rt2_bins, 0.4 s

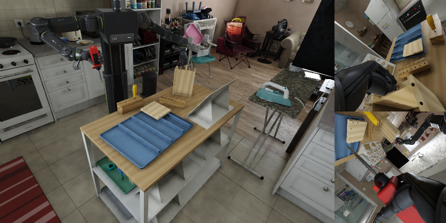R 515 -300 1236, 99 17 -1, -17 99 0, 30, tips 12 -1 106, 22 45 100, 4 38 100, -12 39 99, -24 48 90. L 405 382 1063, 9 -1 -100, -85 53 -8, 0, tips 13 -34 105, 20 -44 106, 5 -46 106, -8 -35 50, -18 -34 46. Base. Camera 1570 -584 1646, -66 49 -57, 55 83 7

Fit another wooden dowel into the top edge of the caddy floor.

0 128 128 128 128 128 128 207 128 128 128 128 128 128 128 128 128 128 128 128 128 128 128 128 128 126 128 128 128 255 128 128 128 128 128 128 128 128 128 128 128 128 128 128 128 128 128 128
